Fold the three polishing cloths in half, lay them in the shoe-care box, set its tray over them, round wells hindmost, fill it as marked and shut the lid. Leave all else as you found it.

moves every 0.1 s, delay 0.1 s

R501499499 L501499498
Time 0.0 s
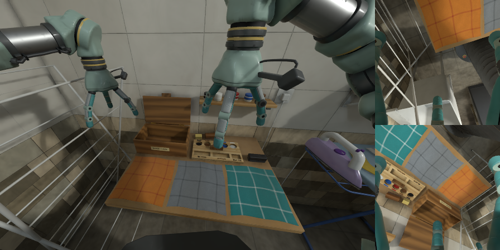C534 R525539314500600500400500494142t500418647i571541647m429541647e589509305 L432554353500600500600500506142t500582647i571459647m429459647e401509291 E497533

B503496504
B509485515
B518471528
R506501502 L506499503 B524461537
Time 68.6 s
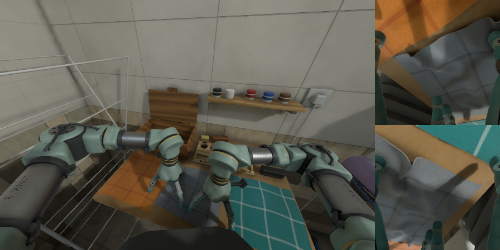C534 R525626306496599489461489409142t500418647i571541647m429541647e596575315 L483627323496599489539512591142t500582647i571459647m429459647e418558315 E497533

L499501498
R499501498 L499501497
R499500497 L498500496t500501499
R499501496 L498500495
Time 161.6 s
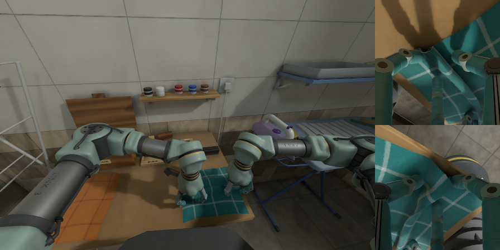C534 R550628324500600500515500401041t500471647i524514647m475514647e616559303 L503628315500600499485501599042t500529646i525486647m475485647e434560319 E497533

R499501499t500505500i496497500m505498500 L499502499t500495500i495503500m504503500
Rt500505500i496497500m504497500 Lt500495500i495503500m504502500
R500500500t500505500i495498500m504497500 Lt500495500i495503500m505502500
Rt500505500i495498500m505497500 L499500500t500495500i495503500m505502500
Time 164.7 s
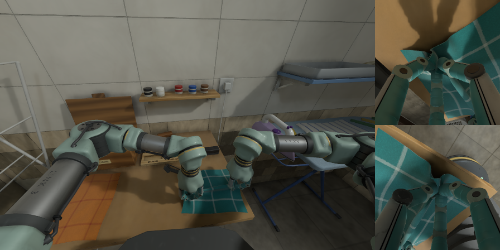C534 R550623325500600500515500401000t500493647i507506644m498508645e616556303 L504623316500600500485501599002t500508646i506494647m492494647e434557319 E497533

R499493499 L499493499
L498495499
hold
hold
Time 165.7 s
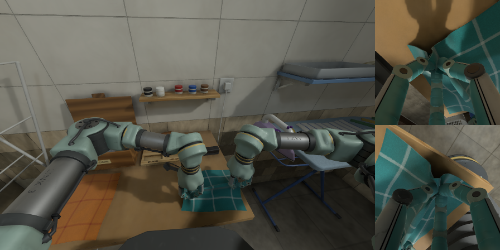C534 R550621325500600500515500401000t500493647i507506644m498508645e616555303 L503621315500600499485501599002t500508646i506494647m492494647e433555319 E497533

R499477499 L498478500
R498472500500501500500 L498473501500501500500
R498468500 L498469501
R497467500500503500500 L497467503500503500500
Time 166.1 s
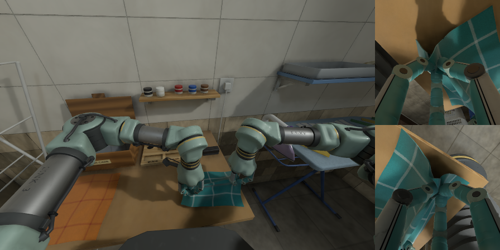C534 R549613325500600500514500401000t500493647i507506644m498508645e616550303 L503613316500600499486501599002t500508646i506494647m492494647e433549319 E497533

R496466500500504500500 L496465505500504500500
R494465501500505500500 L495466509500505500500
R493466502500506499500 L494467513500506500500
R492471503500507499500 L492471516500507500500
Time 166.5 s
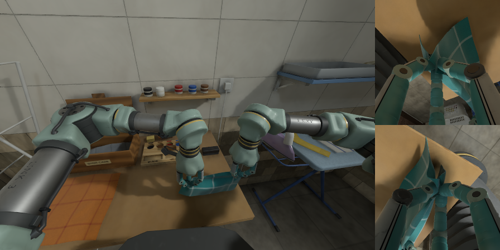C534 R548602326500600500509500400000t500493647i507506644m498508645e614543303 L502602318500600499490501600002t500508646i506494647m492494647e432540317 E497533

R490477504500507500500 L492476518501508500500
R489483505500509500500 L491482520501509500500
R489487505500511500500 L490487521501511501500
R488489505500512500500 L489490524500512501500
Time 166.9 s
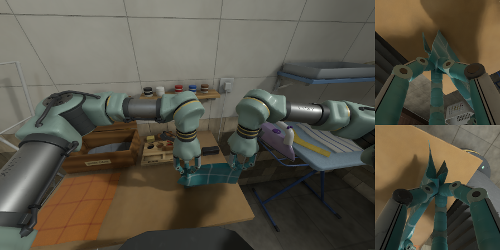C534 R545594328500600500500500400000t500493647i507506644m498508645e611540305 L500594325500600500500500600002t500508646i506494647m491494647e430534316 E497533

R487491506500512500500 L488491526500512500500
R485492506500512500500 L488492529500512500500
R485494507501513499500 L487493531501512500500
R485495506501512499500 L487495530501512500500
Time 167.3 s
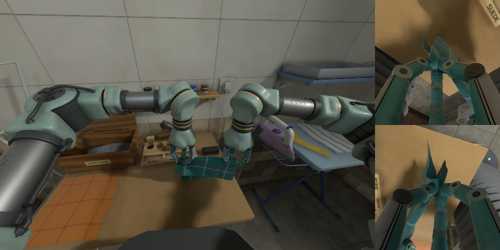C534 R542592330500600500487500401000t500493647i507506644m498508645e607539307 L496592333500600500513501599002t500508646i506494647m491494647e429532315 E497533

R486496506501510500500 L487496527501511500500
R488497505500508500500 L490497522501509500500
R491498503500506500500 L492497517501506500500
R495498501
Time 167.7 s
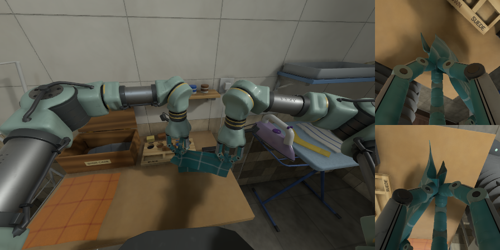C534 R537591333500600500473500404000t500493647i507506644m498508645e602538311 L492591344499600500527500596002t500508646i506494647m491494647e429531314 E497533

hold
L499499500
hold
L499499499500500500500
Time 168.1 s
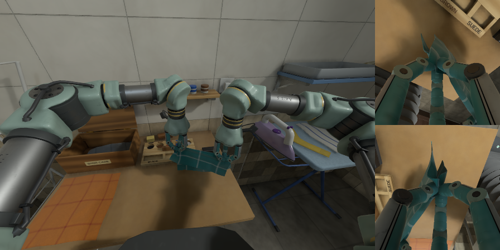C534 R536590333500600500471500404000t500493647i507506644m498508645e602538311 L491590346499600501529500596002t500508646i506494647m491494647e429531314 E497533

hold
hold
hold
hold
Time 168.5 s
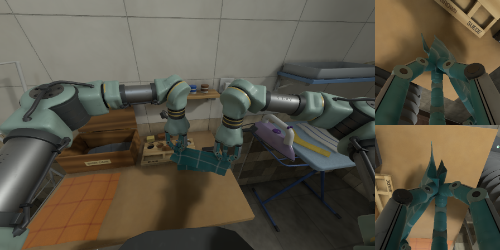C534 R536590333500600500472500404000t500493647i507506644m498508645e602538311 L491590346499600500529500596002t500508646i506494647m491494647e429531314 E497533

B501501506
B502502519
B503503535
B504505550
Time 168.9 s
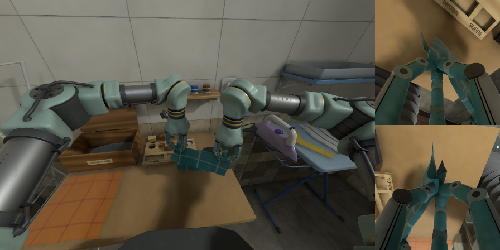C534 R536590333500600500471500404000t500493647i507506644m498508645e601538311 L491590346499600500529500596002t500508646i506494647m491494647e428531314 E497533

B505506561
B506507568
B506508571
B506508570
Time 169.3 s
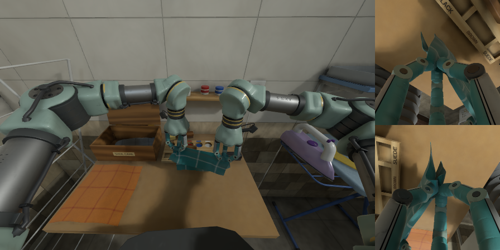C534 R536590333500600500472500404000t500493647i507506644m498508645e599538314 L491591346499600500529500596002t500508646i506494647m491494647e425531312 E497533

B505507565
B505505557
Li469521471 B504504545
R501499499 B502503530
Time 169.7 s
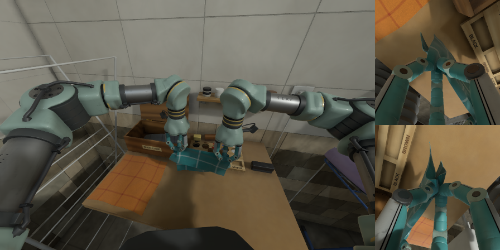C534 R536590333501600500471500404000t500493647i507506644m498508645e601538312 L492590346500600500529500596002t500507646i506494647m491494647e428531313 E497533

B501502513
hold
hold
hold
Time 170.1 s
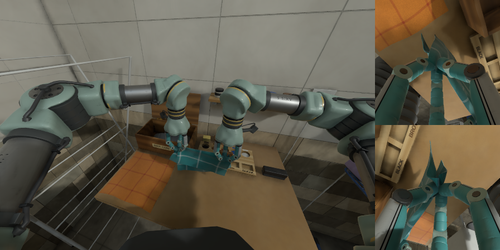C534 R536590333501600500471500404000t500493647i507506644m498508645e602538311 L492590346500600500529500596002t500507646i506494647m492494647e429531314 E497533

hold
hold
hold
hold
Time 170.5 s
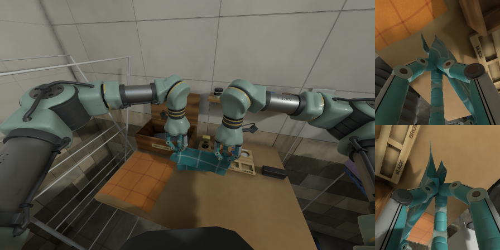C534 R536590333500600500471500404000t500493647i507506644m498508645e602538311 L491590346499600500529500596002t500507646i506494647m492494647e429531314 E497533

hold
hold
hold
hold
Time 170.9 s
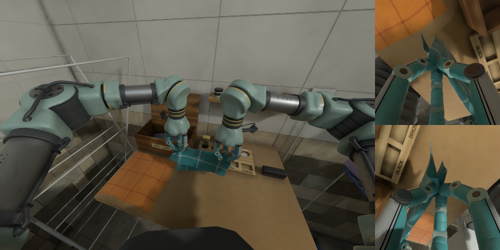C534 R536590333500600500471500404000t500493647i507506644m498508645e602538311 L491590346499600500529500596002t500507646i506494647m492494647e429531314 E497533

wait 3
R497498502 L497498502
R495498505 L494498505500500501500
R491497511500500501500 L490497511
R487496515 L487497515500500502500
R484496519500500502500 L484496519500500503500
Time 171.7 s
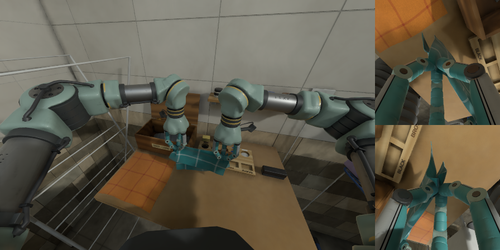C534 R534590336500600500471500404000t500493647i507506644m498508645e599538313 L489590349499600500529500596002t500507646i506494647m492494647e429530314 E497533

R481495521501500502500 L482495521500500503500
R480495521501500503500 L480495522500500503500
R479495521 L479495521500500503500
R478496519501500502500 L478496520500500503500
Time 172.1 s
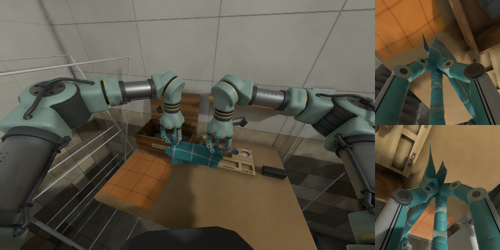C534 R528589343497600500471499404000t500493647i507506644m498508645e593537316 L483589356495600500528502596002t500507646i506494647m492494647e430529314 E497533

R477497518501500502500 L477496519500500503500
R477497517501500503500 L476497517500500504500
R476497516 L475497515501500504500
R474498514501500503500 L474498514501500504500
